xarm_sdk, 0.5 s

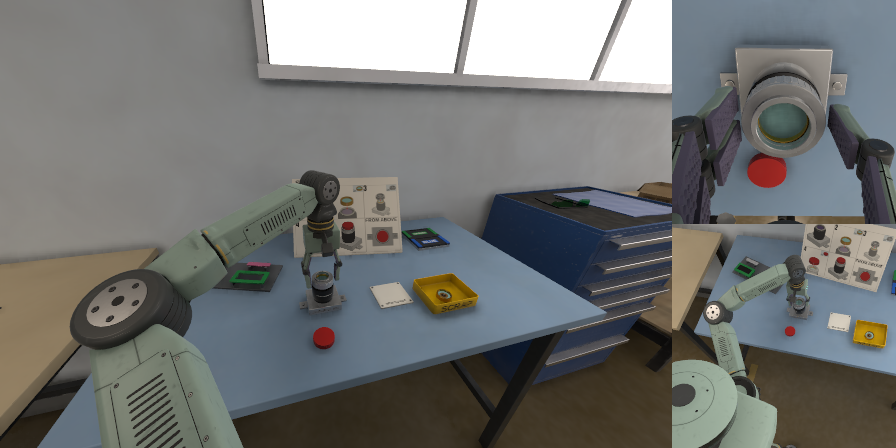R 735 -37 93, 0 0 -100, 12 -99 0, 65. Base. Camera 247 -12 476, 90 -11 -42, -13 -99 0
arm.set_servo_cartesian([735.0, -36.8, 92.9, 179.9, -0.2, 6.9])
arm.set_gripper_position(462)
base.move(0.0, 0.0, 0.0)

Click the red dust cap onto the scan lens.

arm.set_servo_cartesian([731.1, -36.3, 117.9, 179.9, -0.2, 6.6])
arm.set_gripper_position(461)
